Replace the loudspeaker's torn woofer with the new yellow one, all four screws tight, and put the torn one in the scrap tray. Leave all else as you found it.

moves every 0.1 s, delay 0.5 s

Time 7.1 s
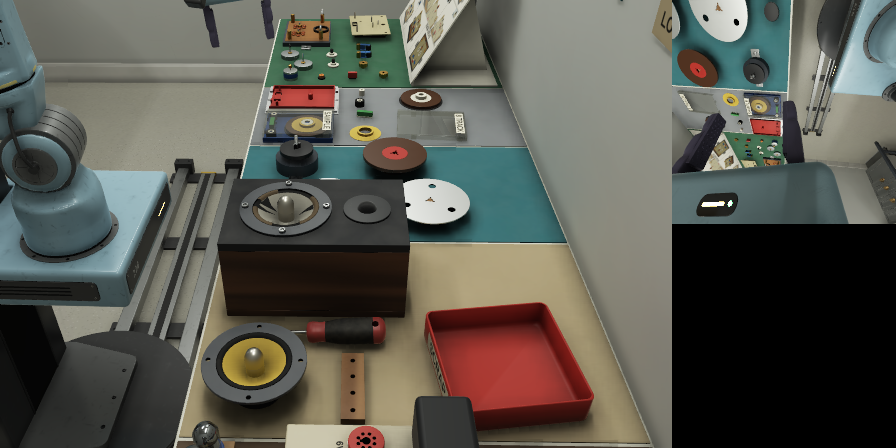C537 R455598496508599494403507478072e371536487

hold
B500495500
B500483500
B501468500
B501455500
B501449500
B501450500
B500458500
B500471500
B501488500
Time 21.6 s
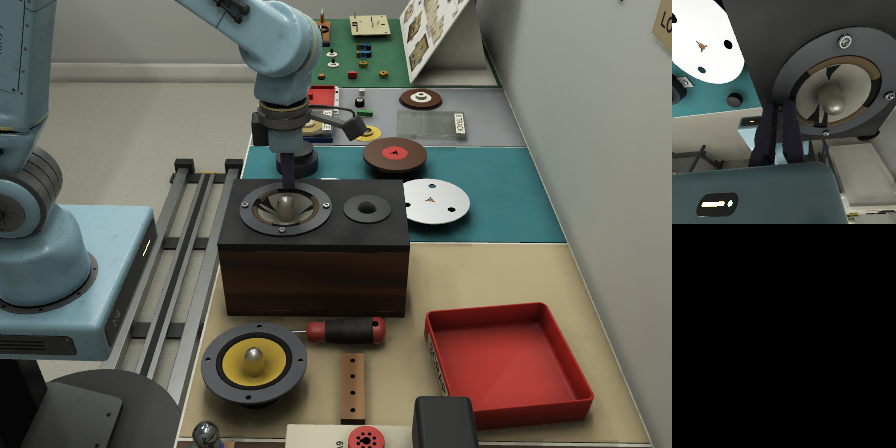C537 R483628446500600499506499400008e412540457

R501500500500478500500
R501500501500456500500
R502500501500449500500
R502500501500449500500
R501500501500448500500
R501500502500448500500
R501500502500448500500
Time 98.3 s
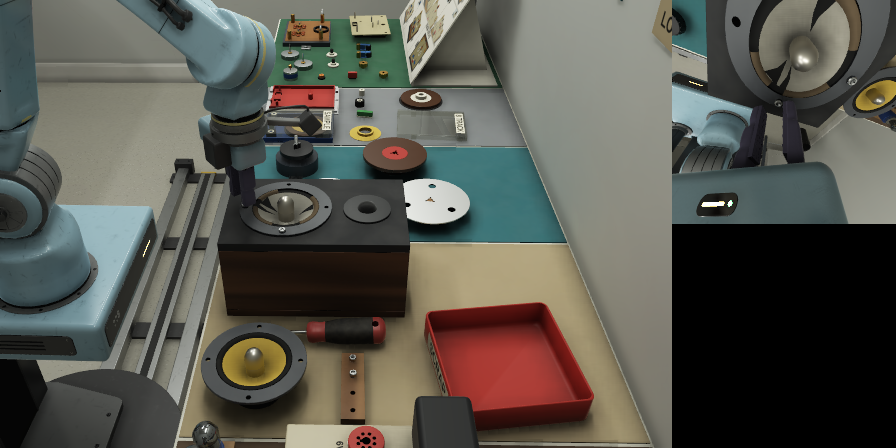C537 R471627433500600500559500419020e402538456

hold
hold
hold
R500500500500500500497
hold
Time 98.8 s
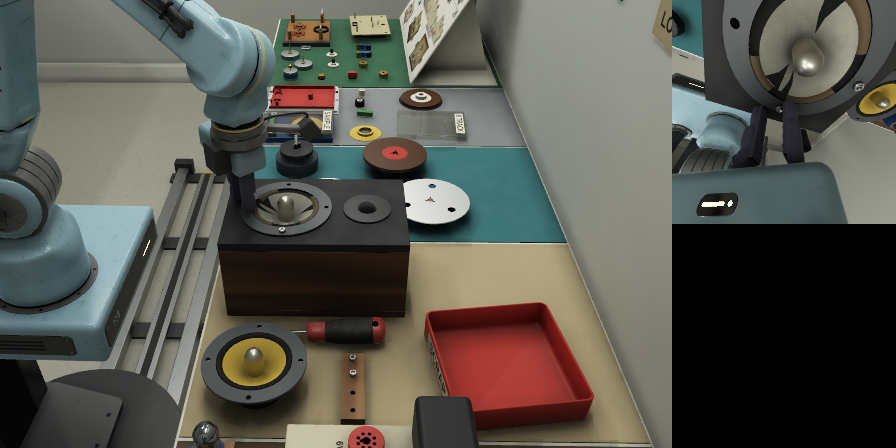C537 R470628433500600500559500419017e403538456

hold
R501500500500479500500
R501500501499458500500
R501500501499450500500
R501500501500450500500
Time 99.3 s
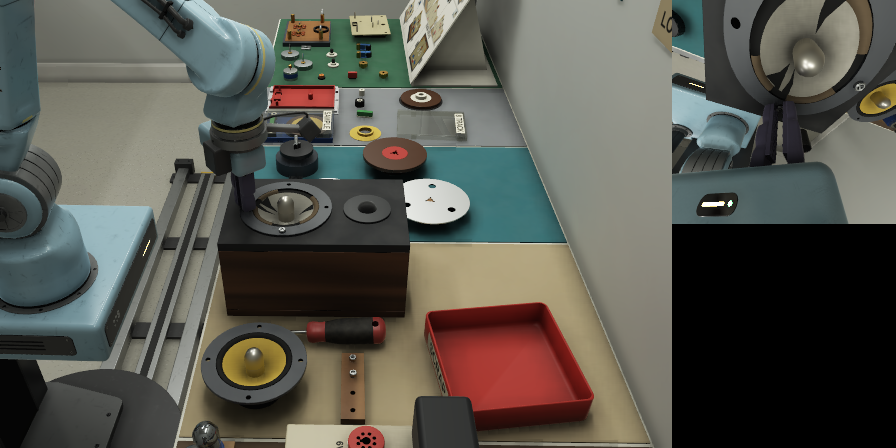C537 R470628433500600500559500419007e403538456

R501500501500449500500
R501500502499448500500
R501500502499448500500
R500500501500448500500
R500501501500448500500
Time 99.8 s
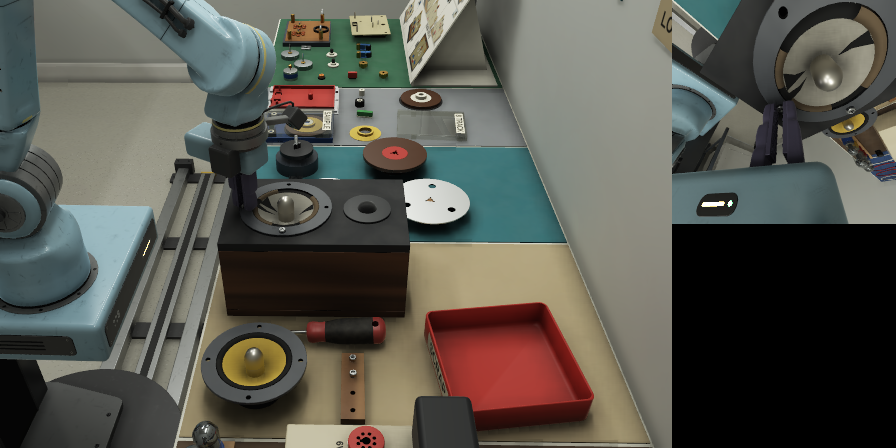C537 R471628434500600500590500457007e403538455

R500501501499448500500
R500500501499449500500
R500500501499450500500
R500500501500450500500
R499501500500450500500
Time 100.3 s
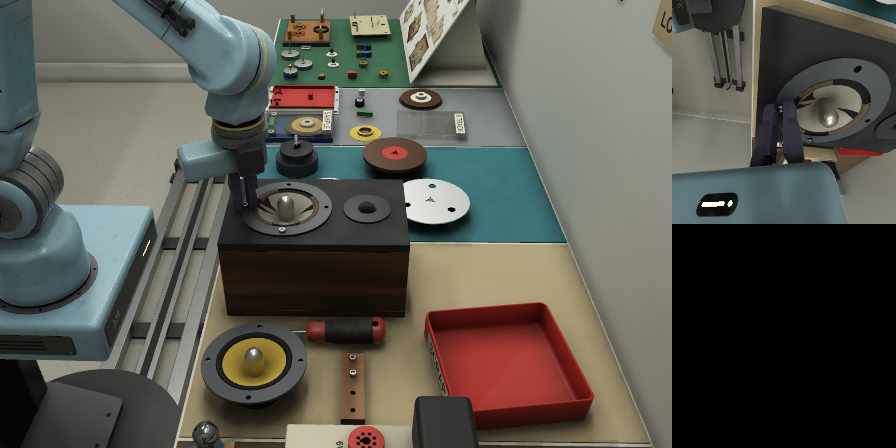C537 R470628434500600501587500549007e402538454

R499501500500450499500
R499500500500450499500
R500500500500450500500
R500500500499450500500
R500500499500450500500
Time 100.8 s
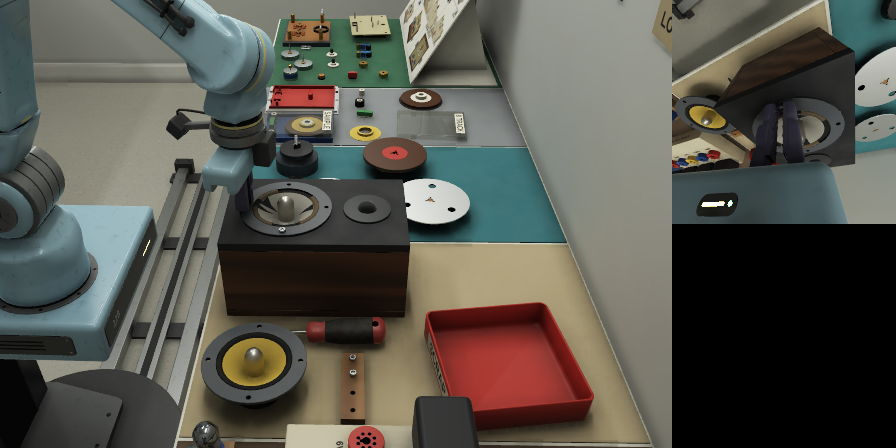C537 R470628435499600500512500599007e401538454

R500500499500450500500
R500501499500450500500
R500501499500450500500
R501500499500450500500
R501500499500458500500
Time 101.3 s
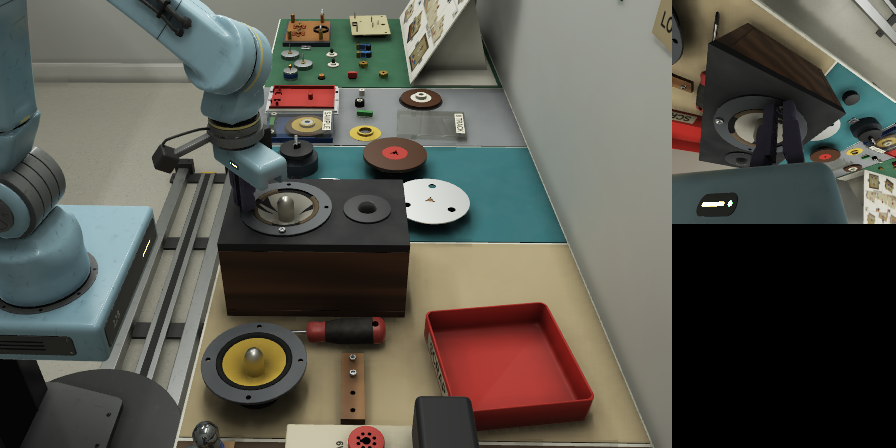C537 R469628434500600500427500569007e400538453

R500501500500477500500
R500501500500493500508
hold
hold
hold
